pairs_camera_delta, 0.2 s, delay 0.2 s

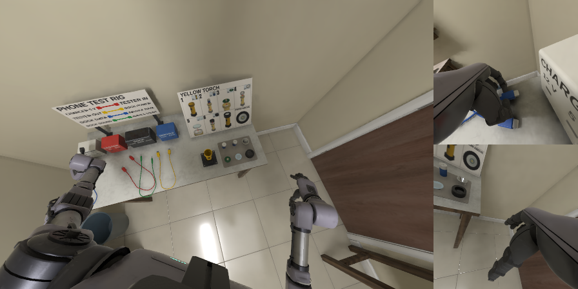R 377 215 715, 0 36 93, 30 -89 35, 96, tips 15 -12 123, 26 105 124, 5 106 125, -16 106 122, -40 102 103. L -771 153 875, -8 20 98, 90 -41 15, 4, tips 15 -32 108, 22 -58 110, 5 -45 63, -12 -43 55, -28 -40 51. Base. Head 17 69. Camera 876, 0 -36 -93

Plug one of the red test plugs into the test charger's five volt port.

R: position x=+0 y=+0 z=+0 thumb thumb_x=+0 thumb_y=+0 thumb_z=+0 | L: position x=+1 y=+3 z=+8 rotation rx=+0.0 ry=-0.2 rz=+0.1 grip=-4 thumb thumb_x=+3 thumb_y=-16 thumb_z=-8 index index_x=-1 index_y=+16 index_z=-11 middle middle_x=+0 middle_y=+0 middle_z=-1 ring ring_x=+0 ring_y=+1 ring_z=+0 little little_x=+0 little_y=-1 little_z=+0 | base forward=+0 left=+0 turn_left=+0.0
